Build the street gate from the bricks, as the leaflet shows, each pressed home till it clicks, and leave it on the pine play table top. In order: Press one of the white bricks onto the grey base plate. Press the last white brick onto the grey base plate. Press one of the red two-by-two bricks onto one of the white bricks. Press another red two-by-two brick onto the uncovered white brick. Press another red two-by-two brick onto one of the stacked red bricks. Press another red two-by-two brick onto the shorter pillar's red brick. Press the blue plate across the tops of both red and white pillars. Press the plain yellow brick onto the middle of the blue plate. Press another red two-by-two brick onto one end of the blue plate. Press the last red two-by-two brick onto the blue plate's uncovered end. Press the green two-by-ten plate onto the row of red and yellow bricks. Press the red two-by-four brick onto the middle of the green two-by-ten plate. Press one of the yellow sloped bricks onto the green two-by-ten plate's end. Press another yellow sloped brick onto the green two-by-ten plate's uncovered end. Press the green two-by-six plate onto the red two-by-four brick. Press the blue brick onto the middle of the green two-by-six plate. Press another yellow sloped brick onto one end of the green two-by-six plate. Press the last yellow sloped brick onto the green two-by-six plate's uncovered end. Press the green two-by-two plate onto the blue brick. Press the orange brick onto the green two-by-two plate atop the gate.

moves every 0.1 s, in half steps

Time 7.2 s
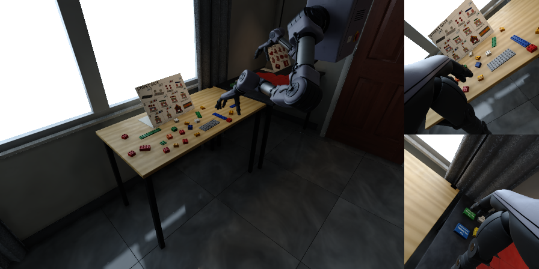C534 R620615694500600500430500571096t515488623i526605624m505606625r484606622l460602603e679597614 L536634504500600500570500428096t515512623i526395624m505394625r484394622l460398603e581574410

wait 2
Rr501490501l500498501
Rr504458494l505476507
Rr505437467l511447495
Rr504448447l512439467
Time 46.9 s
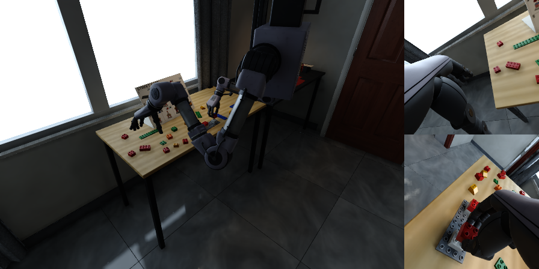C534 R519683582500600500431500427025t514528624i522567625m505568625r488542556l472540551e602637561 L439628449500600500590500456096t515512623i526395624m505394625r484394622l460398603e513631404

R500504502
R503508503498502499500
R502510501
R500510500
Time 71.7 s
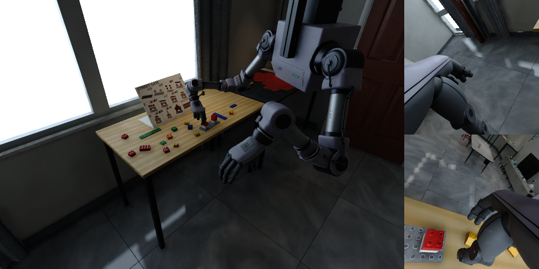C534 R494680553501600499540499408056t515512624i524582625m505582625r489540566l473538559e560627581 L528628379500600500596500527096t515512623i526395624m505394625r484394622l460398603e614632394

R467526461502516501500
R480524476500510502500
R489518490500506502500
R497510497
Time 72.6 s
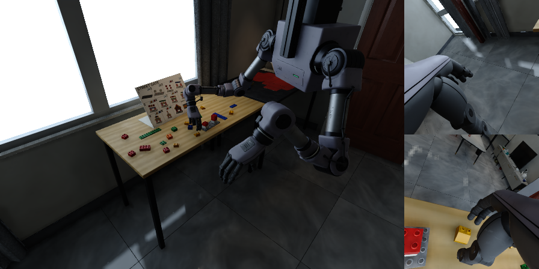C534 R489685546500600500531500405056t515512624i524582625m505582625r489540566l473538559e557630572 L528628379500600500596500527096t515512623i526395624m505394625r484394622l460398603e614631394

B522501518
B537502531
B549504541
B556504546
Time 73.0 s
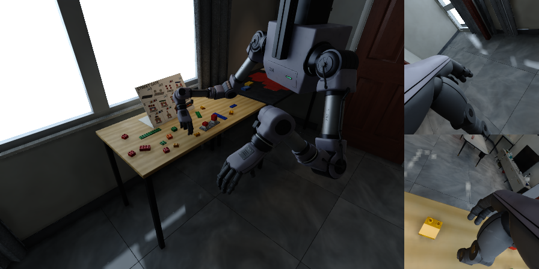C534 R472685531500600500539500408056t515512624i524582625m505582625r489540566l473538559e538630563 L525628367500600500594500535096t515512623i526395624m505394625r484394622l460398603e609631389

B557504548
B552504544
B542503535
B528502524
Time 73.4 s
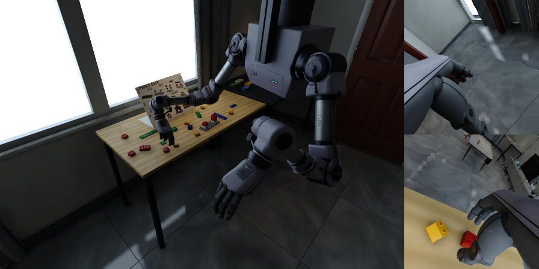C534 R446685503500600500551500414056t515512624i524582625m505582625r489540566l473538559e508630543 L520628348499600500588501547096t515512623i526395624m505394625r484394622l460398603e601631381

B513501512
hold
hold
hold
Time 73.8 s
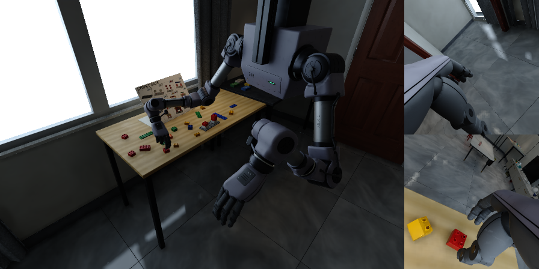C534 R444685499500600500553500415056t515512624i524582625m505582625r489540566l473538559e504630540 L521628345500600500587500549096t515512623i526395624m505394625r484394622l460398603e600631379

hold
hold
hold
R502508501
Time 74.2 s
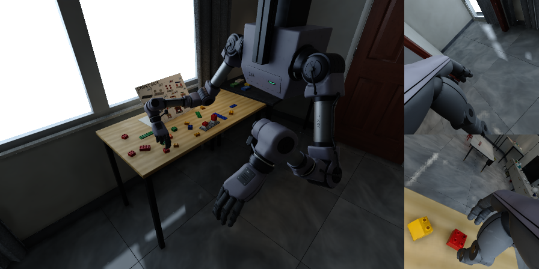C534 R443685499500600500553500415056t515512624i524582625m505582625r489540566l473538559e504630540 L521628345500600500587500549096t515512623i526395624m505394625r484394622l460398603e600631380

R502514501
R502514501
R502510501
R500506500
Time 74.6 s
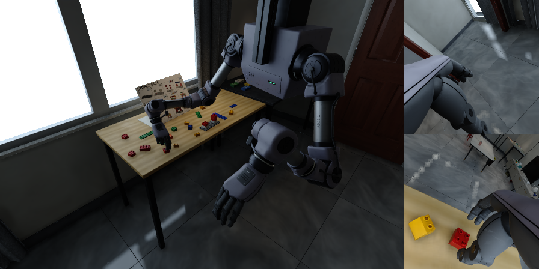C534 R444688499500600500553500415056t515512624i524582625m505582625r489540566l473538559e504630540 L521628345500600500587500549096t515512623i526395624m505394625r484394622l460398603e600631380

hold
hold
hold
R500518500t500503500i500498500m500498500
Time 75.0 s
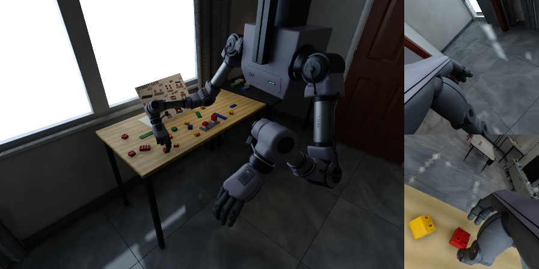C534 R444688499500600500553500415056t515512624i524582625m505582625r489540566l473538559e504630539 L521628345500600500587500549096t515512623i526395624m505394625r484394622l460398603e600631379

R500534500500498500500t500502500i500499500m500499500
R502534500t501513499i500494500m500494499r500500499
R500524500t500501500i500499500m500499500r500499500
R500514502t500503500i500496500m500496500
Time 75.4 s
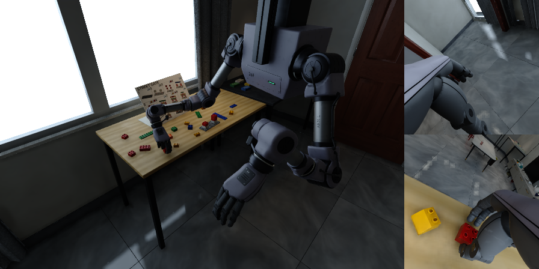C534 R444695499500600500553500415045t515519624i523579625m505579625r489540566l473538559e504631536 L521628345500600500587500549096t515512623i526395624m505394625r484394622l460398603e600631380

R500504500t500502500i499495500m500495500r500500501
Rt500508500i499491500m500491500
Rt500510500i499489500m500489500
Rt500510500i499489500m500489500
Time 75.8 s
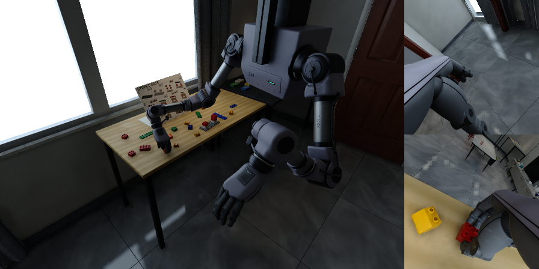C534 R444695499500600500553500415029t515525624i522569626m505569625r489540567l473538559e504631536 L521628345500600500587500549096t515512623i526395624m505394625r484394622l460398603e600631380

Rt500510500i499489500m500488500
Rt501510497i500495498m500496498r500500499
Rt503528490i499488495m500490494r500500497l500500498
Rt505543479i499481492m500483490
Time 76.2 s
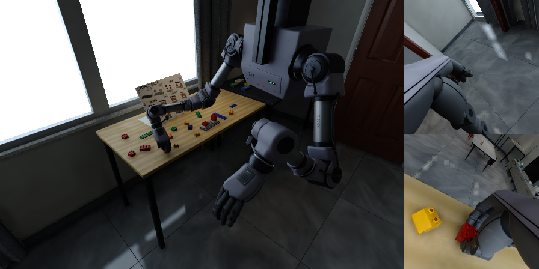C534 R444695500500600500553500415026t515527624i522568625m505568625r489540565l473538558e504631536 L521628345500600500587500549096t515512623i526395624m505394625r484394622l460398603e600631380

Rt505543479i498479492m500481490r500500497l500500497
Rt506542479i498476491m500478490r500500497
R500498498m500477490r500500497l500500498
R499484496500502500500r500500497l500500498
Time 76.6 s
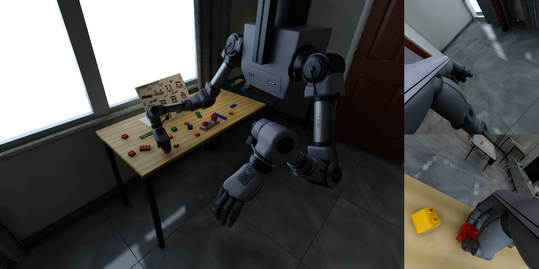C534 R444695499500600500553500415025t514528624i522568625m505568625r489540561l473538555e504631536 L521628345500600500587500549096t515512623i526395624m505394625r484394622l460398603e600631380

R501466487500506500500r500500497l500500498
R504448466500520500500
R507440445500534500500r500501497l500501498
R508446440500536498500
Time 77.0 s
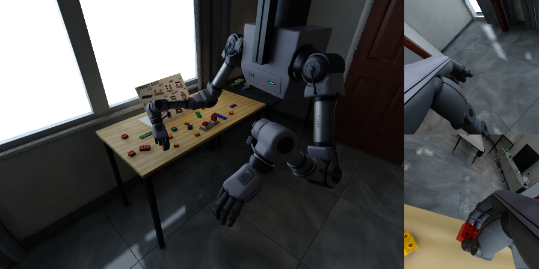C534 R445683491500600501538501407025t514528624i522568625m505568625r488541558l473538553e507632538 L521628345500600500587500549096t515512623i526395624m505394625r484394622l460398603e600631379

R505458447498532499500
R502474460498524500500r500501499l500501498
R502490477500514500500
R501498489
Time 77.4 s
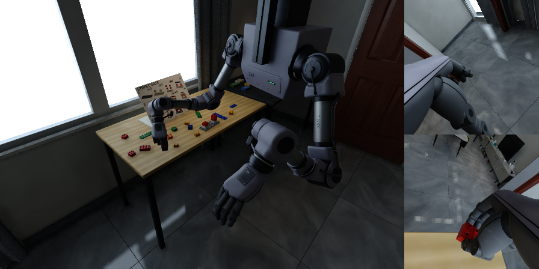C534 R446679483500600500523500403025t514528624i522568625m505568625r488542556l472539551e511634536 L521628345500600500587500549096t515512623i526395624m505394625r484394622l460398603e600631379

hold
R500500500
hold
hold
hold
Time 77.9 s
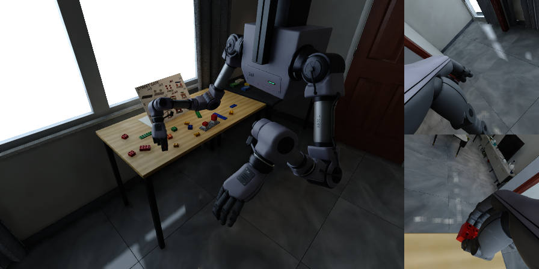C534 R446679483500600500523500403025t514528624i522568625m505568625r488542556l472539551e511635535 L521628345500600500587500549096t515512623i526395624m505394625r484394622l460398603e600631380

B500500498
B500502491
B501504481
Rt508542479r500501499l500501500 B501506470
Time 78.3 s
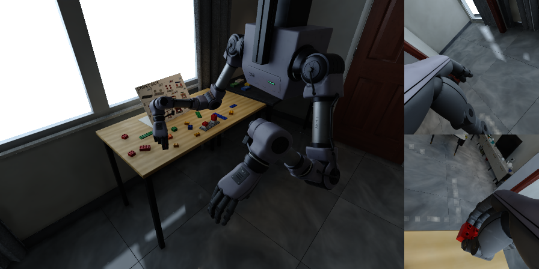C534 R446679487500600500519500402025t514528624i522568625m505568625r488542556l472539551e513635537 L516628346500600500589500545096t515512623i526395624m505394625r484394622l460398603e598631378

B502507461
B503509453
B504511446
B504512438
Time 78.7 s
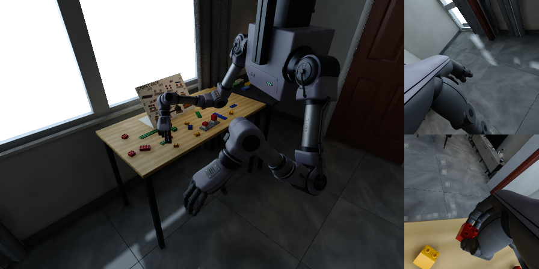C534 R450679503500600500504500400025t515528624i522568625m505567625r488543555l472540551e523635541 L498628353500600500595500531096t515512623i526395624m505394625r484394622l460398603e585632373

R500500500 B504513431
B504514427
B505515423
B505515421
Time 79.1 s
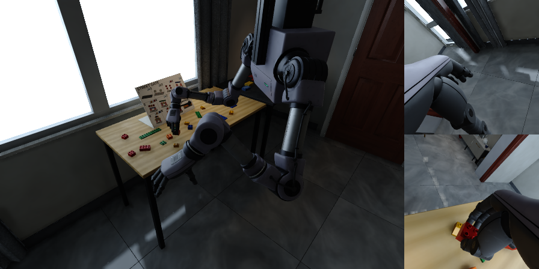C534 R461678525500600500482500402025t516528624i522568625m505567625r488543555l472540551e540634546 L474628368500600500600500509096t515512623i526395624m505394625r484394622l460398603e564632368

B506515419
B506515420
B505515422
B505515423
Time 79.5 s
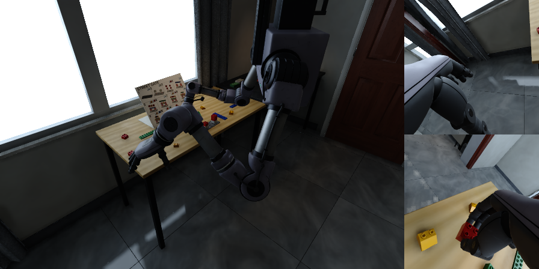C534 R477678545500600500459500409025t516528624i522568625m505567625r488543555l472540551e559634547 L452628390500600500599500485096t515512623i526395624m505394625r484394622l460398603e539632368

B504514428
B504513432
B504512438
B504510445
